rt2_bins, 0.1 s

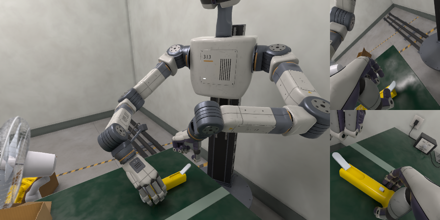R 612 -64 23, -22 14 -97, 34 94 6, 56, tips 14 10 124, 21 82 125, 4 80 125, -13 80 122, -30 82 110. L 493 10 95, 0 0 -100, 54 84 0, 16, tips 17 -26 107, 17 -70 108, 6 -44 74, -10 -40 66, -22 -39 59. Base. Camera 1024 221 515, -80 -45 -39, -47 88 -5

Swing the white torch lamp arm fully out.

0 128 127 137 128 128 128 100 129 129 128 128 128 128 128 128 128 128 128 128 128 128 128 128 131 137 128 128 128 200 128 128 127 128 128 128 128 128 128 128 128 128 128 128 128 128 128 128
